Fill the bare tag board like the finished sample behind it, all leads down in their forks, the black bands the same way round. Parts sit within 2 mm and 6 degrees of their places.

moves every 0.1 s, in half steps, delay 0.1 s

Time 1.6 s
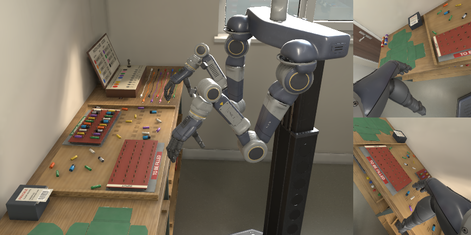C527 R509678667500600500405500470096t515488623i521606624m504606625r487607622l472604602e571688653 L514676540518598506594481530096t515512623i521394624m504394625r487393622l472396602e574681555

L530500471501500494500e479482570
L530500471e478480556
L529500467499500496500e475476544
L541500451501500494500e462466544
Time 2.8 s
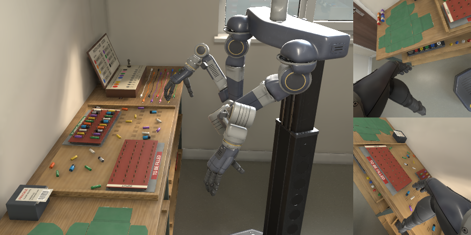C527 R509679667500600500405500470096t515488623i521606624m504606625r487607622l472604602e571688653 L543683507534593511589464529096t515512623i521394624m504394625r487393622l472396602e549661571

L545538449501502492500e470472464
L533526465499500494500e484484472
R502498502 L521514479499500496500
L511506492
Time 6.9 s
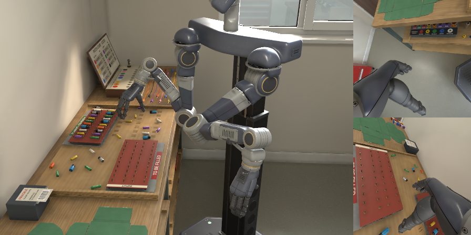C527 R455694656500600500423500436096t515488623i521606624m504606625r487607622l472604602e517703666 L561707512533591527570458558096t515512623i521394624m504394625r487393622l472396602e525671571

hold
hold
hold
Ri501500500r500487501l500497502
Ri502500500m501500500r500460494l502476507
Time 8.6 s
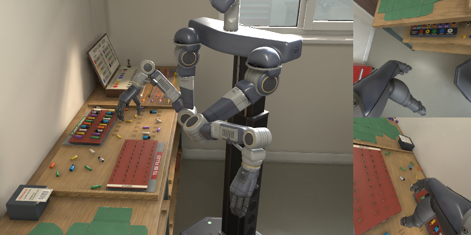C527 R450696654500600500416500446072t515504624i524589625m506592625r490540566l478539560e519703667 L562707513533591527570458558096t515512623i521394624m504394625r487393622l472396602e526671571

R435534470500538502500t500512500i500488500m500488500
R432534468500538502500t500511500i500488500m500488500
R432534468500538502500t500509500i500488500m500488500
R433534470500538502500t500509500i500495500m500489500
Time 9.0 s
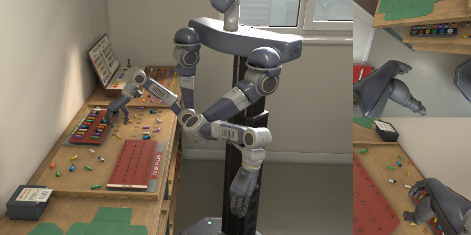C527 R436704647501600500404501472042t515518624i524573625m506576625r490540566l478539560e517703667 L561707513533591527570458558096t515512623i521394624m504394625r487393622l472396602e526671571

R433532470500538502500t500508500i500495500m500495500
R432532468500538502500t500503500m500496500
R432534468500538502500t500499500i500499500m500499500
R433534470500538502500t500504499i500497499m500496499r500500499
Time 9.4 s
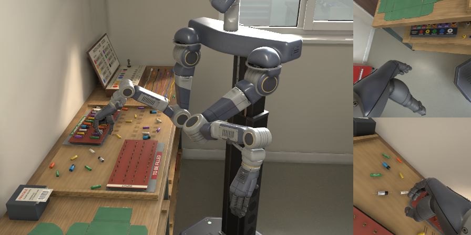C527 R420711640500600500400500501024t515527624i524566626m506567625r490540566l478539560e508702663 L561707513533591527570458558096t515512623i521394624m504394625r487393622l472396602e526671571

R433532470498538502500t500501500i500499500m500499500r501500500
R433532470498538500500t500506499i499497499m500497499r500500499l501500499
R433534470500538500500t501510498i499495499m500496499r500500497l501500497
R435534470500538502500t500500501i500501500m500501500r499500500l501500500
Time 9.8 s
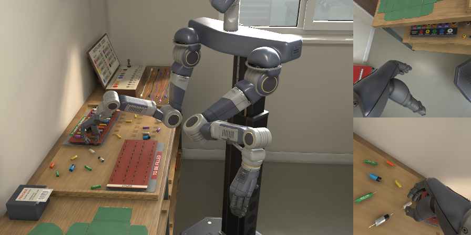C527 R405719633501600500404501529020t515529624i524564625m506564625r490540566l479539559e496699656 L561707513533591527570458558096t515512623i521394624m504394625r487393622l472396602e526671571

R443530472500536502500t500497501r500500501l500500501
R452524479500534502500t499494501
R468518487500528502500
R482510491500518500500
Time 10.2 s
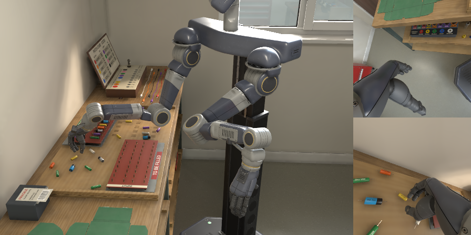C527 R392726627500600500416500554020t515530624i524564625m506565625r490540566l479539559e484692648 L561707513533591527570458558096t515512623i521394624m504394625r487393622l472396602e526671571

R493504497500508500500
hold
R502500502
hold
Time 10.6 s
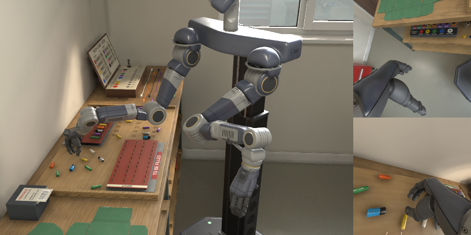C527 R389728626500600500421500561021t515528624i524565625m506565625r490540566l479539559e480689645 L561707513533591527570458558096t515512623i521394624m504394625r487393622l472396602e526671571

hold
R502494502
R502488502
R502478502
R502468500
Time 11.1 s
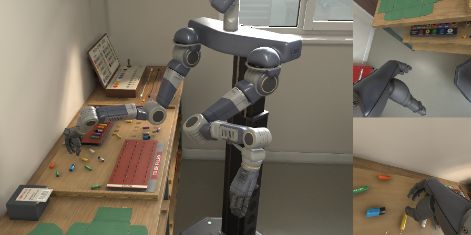C527 R389727626500600500421500561021t515528624i524565625m506565625r490540566l479539559e480689645 L561707513533591527570458558096t515512623i521394624m504394625r487393622l472396602e526671571

R502462500498498500500
R502460500498492500500
R504466501500484500500
R506478501500474500500
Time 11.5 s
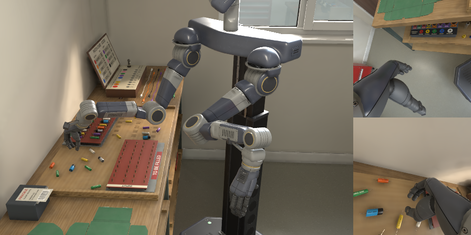C527 R389719626500600499419500559021t515528624i524565625m506565625r490540566l479539559e479688645 L561707513533591527570458558096t515512623i521394624m504394625r487393622l472396602e526671571

R508490501500468500500
R510496500500466500500
R512498500500464500500
R512498500500464500500
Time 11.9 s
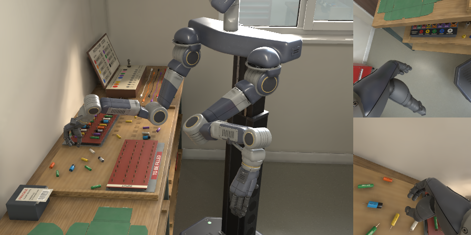C527 R390717625500600500408500539021t515528624i524565625m506565625r490540566l479539559e482691648 L561707513533591527570458558096t515512623i521394624m504394625r487393622l472396602e526671571

R512500500500464500500
R510500500500464500500
R510498500498464500500
R512498500498464500500
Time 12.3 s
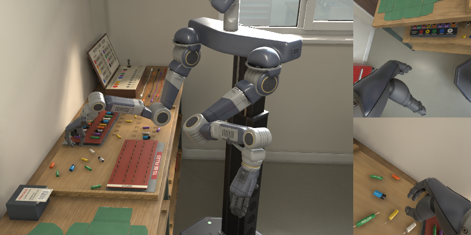C527 R393717625500600500401500513021t515528624i524565625m506565625r490540566l479539559e486694652 L561707513533591527570458558096t515512623i521394624m504394625r487393622l472396602e526671571

R512498498500464500500
R512500498500464500500
R510500500500464500500
R510498500500464500500
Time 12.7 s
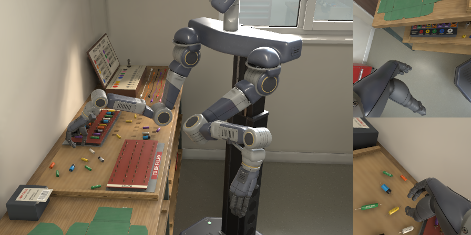C527 R395717625500600500401500485021t515528624i524565625m506565625r490540566l479539559e488695655 L561707513533591527570458558096t515512623i521394624m504394625r487393622l472396602e526671571

R510498500498464500500
R512498500498464500500
R512498500500464500500
R512500500500464500500
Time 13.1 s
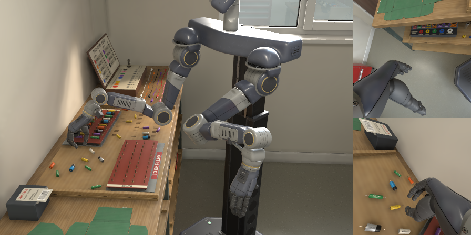C527 R397717625500600500409500459021t515528624i524565625m506565625r490540566l479539559e488696658 L561707513533591527570458558096t515512623i521394624m504394625r487393622l472396602e526671571

R512504498500464500500
R510508500500464500500
R510518500500464500500
R512530500500464500500
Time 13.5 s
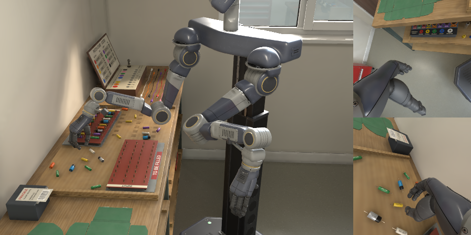C527 R399718624500600500424500435021t515528624i524565625m506565625r490540566l479539559e486696659 L561707513533591527570458558096t515512623i521394624m504394625r487393622l472396602e526671571

R510534498500466500500
R508536501500468500500
R506528501498474500500
R506518501498484500500
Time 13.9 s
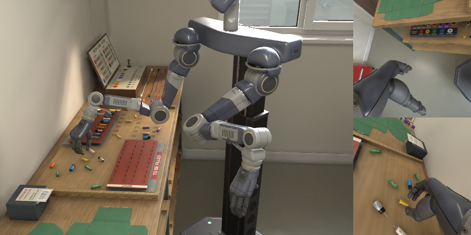C527 R400725624500600500443500418021t515528624i524565625m506565625r490540566l479539559e485695661 L561707513533591527570458558096t515512623i521394624m504394625r487393622l472396602e526671571

R504508501500492500500
hold
R502498500
hold
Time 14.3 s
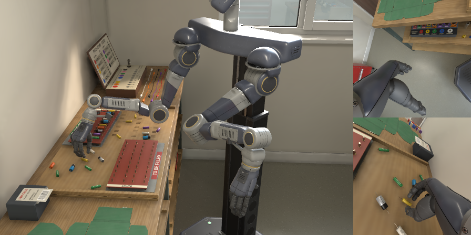C527 R401728624500600500450500413021t515528624i524565625m506565625r490540566l479539559e484695662 L561707513533591527570458558096t515512623i521394624m504394625r487393622l472396602e526671571

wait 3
R504498501
hold
hold
R497510496500506500500
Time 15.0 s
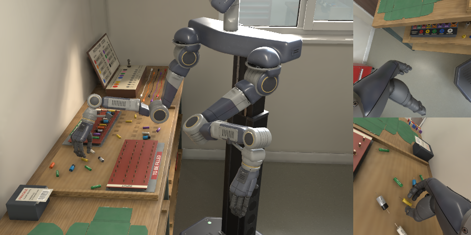C527 R401728624500600500450500414021t515528624i524565625m506565625r490540566l479539559e485695662 L561707513533591527570458558096t515512623i521394624m504394625r487393622l472396602e526671571

R495520491500510500500
R497524492500508500500
R500522498
R502518502
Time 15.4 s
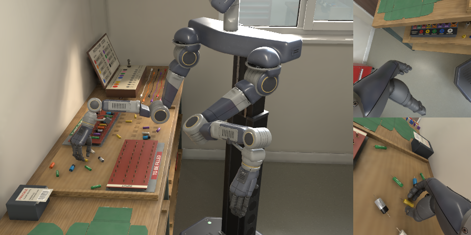C527 R400732623500600500445500416021t515528624i524565625m506565625r490540566l479539559e485695661 L561707513533591527570458558096t515512623i521394624m504394625r487393622l472396602e526671571

R502512502
hold
hold
hold
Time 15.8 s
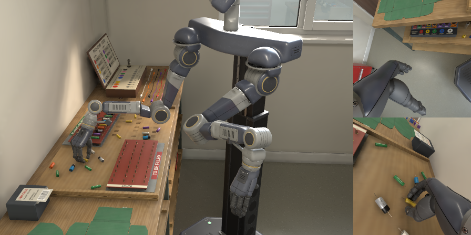C527 R400734623500600500445500416022t515528624i524565625m506565625r490540566l479539559e486696661 L562707513533591527570458558096t515512623i521394624m504394625r487393622l472396602e526671571

Rt500504500i500497500m500496500
R502500502t500505500i500496500
Rm500495500
Rt500505500i500496500m500495500
Rt500506500i500496500
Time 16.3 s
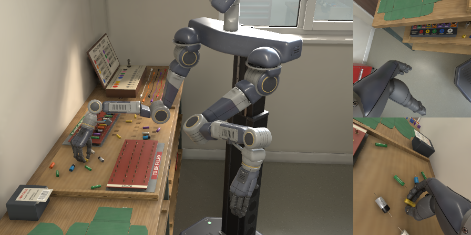C527 R400734623500600500445500416016t515530625i524561625m506561625r490540566l479539559e486696661 L562707513533591527570458558096t515512623i521394624m504394625r487393622l472396602e526671571

hold
Rt500506499i500499500
Rt500510497i500498499m500497499r500500498l500500498
Ri500498499m500497499r500500497l501500497
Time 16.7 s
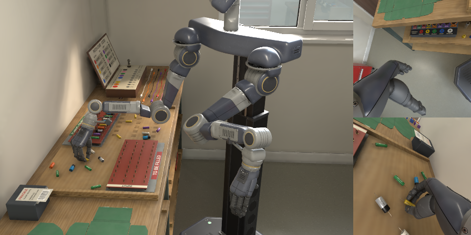C527 R400734623500600500445500416011t515532625i524558625m506558625r490540566l479539559e486696661 L562707513533591527570458558096t515512623i521394624m504394625r487393622l472396602e526671571

Rm500497499
R502498500t500506499i499497500m500497499r500500497l501501497
R502494500r500500497
R502482500
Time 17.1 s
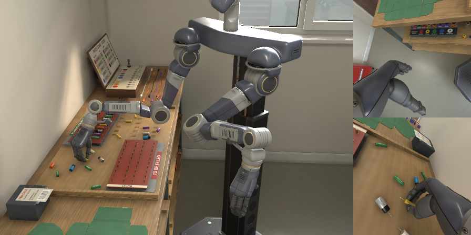C527 R400734623500600500445500416008t515535624i524557625m506557625r490540562l479540556e486696661 L561707513533591527570458558096t515512623i521394624m504394625r487393622l472396602e526671571

R502468500r500501498l500501498
R510460498500498500500
R519454495500496500500t501504499i500498499
R537452488500490500500t501503499m500498499
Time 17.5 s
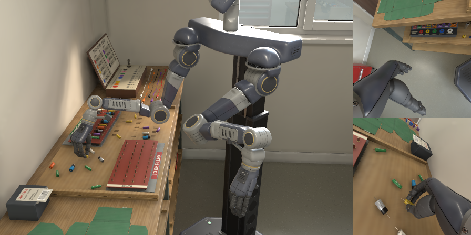C527 R401728623500600500446500416007t515535625i523557626m506557625r490541560l479541554e485695661 L561707513533591527570458558096t515512623i521394624m504394625r487393622l472396602e526671571

R554454482500486500500i500499499r499500501l500499501
R575460472500484500500t500503499i500498499
R590466468500482500500t500505498m500497499
R594476467500482498500i499497499r500501500
